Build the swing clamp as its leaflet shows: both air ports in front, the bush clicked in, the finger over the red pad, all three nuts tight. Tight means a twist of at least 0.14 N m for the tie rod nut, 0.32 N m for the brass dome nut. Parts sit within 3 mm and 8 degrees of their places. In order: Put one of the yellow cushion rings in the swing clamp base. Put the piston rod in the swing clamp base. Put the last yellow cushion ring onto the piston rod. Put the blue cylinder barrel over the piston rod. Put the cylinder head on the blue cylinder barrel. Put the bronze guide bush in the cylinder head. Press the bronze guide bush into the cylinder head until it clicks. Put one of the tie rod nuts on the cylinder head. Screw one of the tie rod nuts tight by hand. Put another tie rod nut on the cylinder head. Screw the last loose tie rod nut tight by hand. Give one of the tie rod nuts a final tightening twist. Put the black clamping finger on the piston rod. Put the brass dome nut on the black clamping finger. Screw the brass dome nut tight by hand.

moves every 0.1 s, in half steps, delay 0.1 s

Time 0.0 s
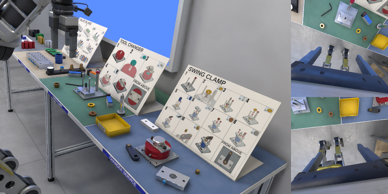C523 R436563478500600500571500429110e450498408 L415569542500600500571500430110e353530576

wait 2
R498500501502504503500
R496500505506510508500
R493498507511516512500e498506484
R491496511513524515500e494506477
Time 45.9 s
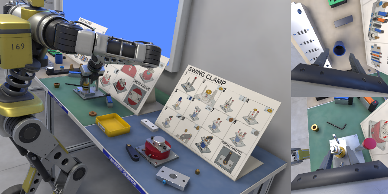C523 R440625566465582545579500561042e512561496 L370618682500600500599500513064e334552621

L502550496
L499540498
L500528500
L500516500
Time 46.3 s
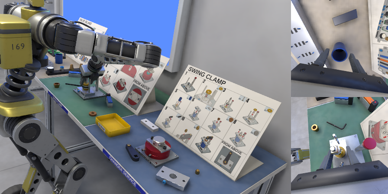C523 R440624566465582545579500561042e512561496 L370628681500600500599500513064e335555621

hold
hold
hold
L500500500500500500460
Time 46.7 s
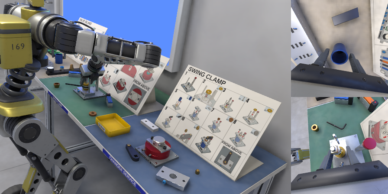C523 R440624566465582545579500561042e512561496 L370630681500600500599500513064e335556621

L500500500500500500460
L500500500500500500460
L500500500500500500490
L500500500500500500490
L500500500500500500490
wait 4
R500474500 L500472500
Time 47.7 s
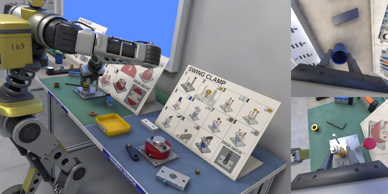C523 R440625566465582545579500561042e512561496 L370630681500600500599500513047e335556621

R498444501 L500442500
R500416500e506440501 L502414499
R500402500e506430498 L504400495
R500394500e503428493 L519402479498504501500e493484497
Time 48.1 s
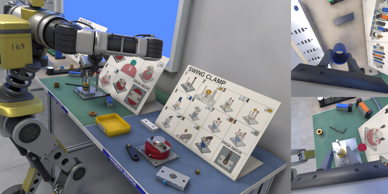C523 R440611566465582545579500561042e513554496 L371617681500600500599500513047e333553620

R500394500e500432490 L540418456498506501500e485474493
R505394496e500434480 L556450435500510500500
R513400488500502500500 L568472424500512500500
R538426467497508500500 L572484418498512501500
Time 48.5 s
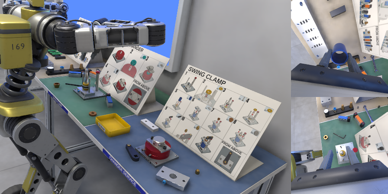C523 R440588565465582545579500561042e514539494 L380602671500600501600500508047e330548619

R563456447493516497500 L576484418499514498500
R578482434490520497500 L577484415499514498500
R583496430490520497500 L575484416500512500500
R587504430490518497500e495516380 L575486419498512501500e535488514
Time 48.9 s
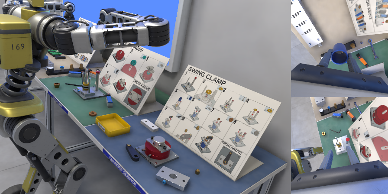C523 R454580554472585545586501551042e515535477 L396599653500600501600500498047e331547620

R587504430490518497500e485516383 L575486419497514500500
R586504428490520497500 L575484419499514498500
R586504428490520497500 L575484419500514500500
R586504428490520497500 L575484419500512500500
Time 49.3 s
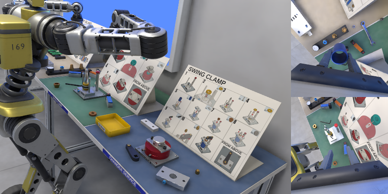C523 R472580539480588543592502539042e512539452 L412595636500600500599500488047e339545623

R588504427490520497500 L574486417500512500500
R588504427490520497500 L574486417499514498500e571484510
R588504427489520495500 L575484419499514498500
R588504427489520495500 L575484419500512500500
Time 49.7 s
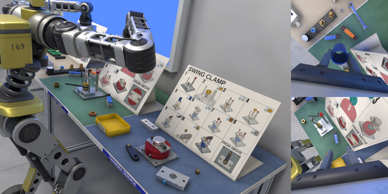C523 R490580523487591540597503525042e503545432 L428592618500600500598500479047e354543626

R588504427490520497500 L574484417500512500500
R583504423490520497500 L575484419499514498500
R579502418489520495500 L575484419499514498500
R574502415489520495500e465520469 L575486419500512500500e597482474
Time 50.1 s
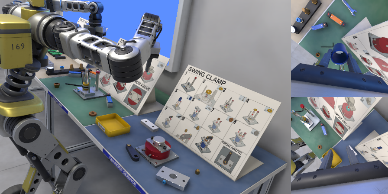C523 R508580507494593536599502511042e494549422 L444589600500600500595500469047e374540625

R569502411490522497500 L575486419500512500500e594480467
R561502407489522498500 L575484419499514498500
R553502403487524502500 L570484420499514498500
R546502400488526504500 L563486427500510500500
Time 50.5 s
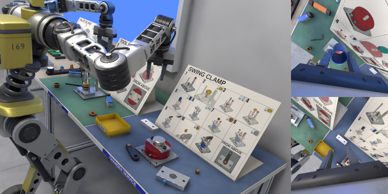C523 R522580488501596529600501495042e486553415 L460586583500600500592500460047e394537618

R541502396488526504500 L554488441500508500500
R533502395487524502500 L533492467
R527502394487524502500 L510498490
R523500392490524503500e462478478
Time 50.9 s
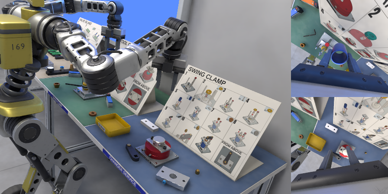C523 R530581465503598520597502477042e479555411 L469584572499600500590501456047e408535609

R523500392490524503500e462458478
R523500392488524504500e466454483 Le500498500
R523500392488524504500e476464490
R522500390488524504500e484466495 L500500500
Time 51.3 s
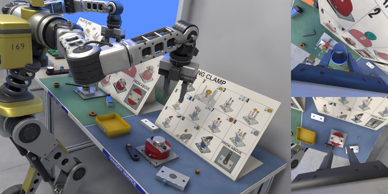C523 R535581442502599512591503460042e471548406 L469584573500600500590500456047e407535610

R523500392490524503500e488474497
R523500392490524503500
R521506396488524504500 L500500500500502500500
R517530418490518503500
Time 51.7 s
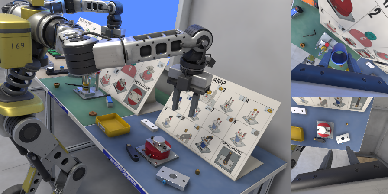C523 R539581419501600505583502444042e469543406 L469584573500600500590500456047e407535610

R512554445493512500500
R507558473
R503548490
R501528502
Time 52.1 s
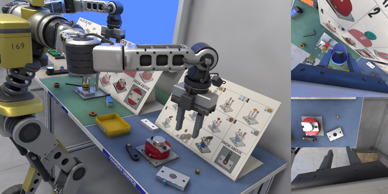C523 R541591408500600500578500438042e469543406 L469584573500600500589500455047e407535610

hold
hold
hold
B496500504
B483500517
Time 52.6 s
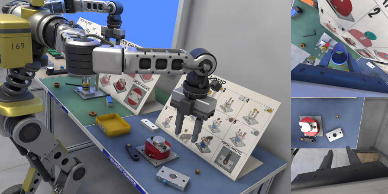C523 R542593409501600500578500438042e469543406 L469584573500600500589500455047e407535610

B467499533
R497498500 B455498545
L496498498 B451498548
B456498543
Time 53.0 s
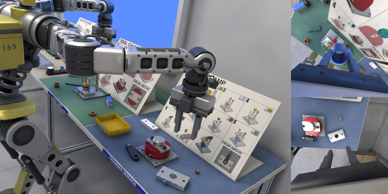C523 R541593413501600500583500444042e469543404 L455584570500600500593500463047e391535601

B470499530
B487500514
R503502500 L504502502
hold
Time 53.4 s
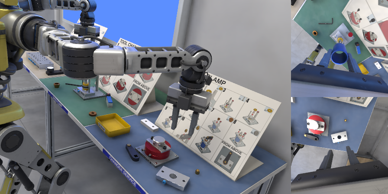C523 R540593416501600501588500453042e469543401 L439584564500600500596500472047e372535590

hold
hold
hold
hold
